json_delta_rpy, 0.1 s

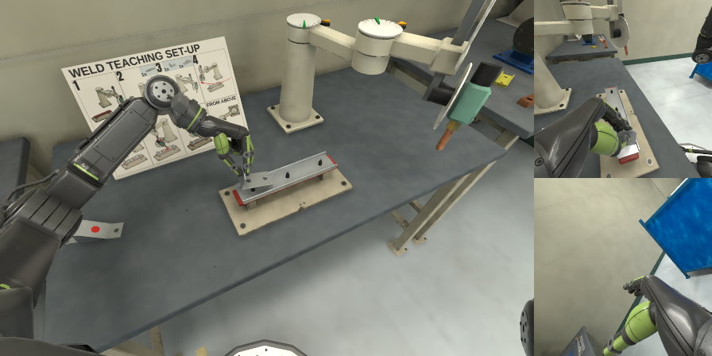R 379 -462 447, 81 -58 -8, -57 -81 11, 96, tips 15 -12 123, 21 106 124, 4 106 125, -13 107 122, -28 104 102. L 477 136 142, -45 -36 -82, -61 79 -1, 0, tips 15 -39 123, 24 -51 126, 5 -52 125, -10 -42 56, -22 -41 51. Base. Head 10 50. Camera 98 13 584, 63 11 -77, 17 -98 0

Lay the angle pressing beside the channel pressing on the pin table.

{"right": {"position": {"x": 0.0, "y": -0.3, "z": -0.1}}}
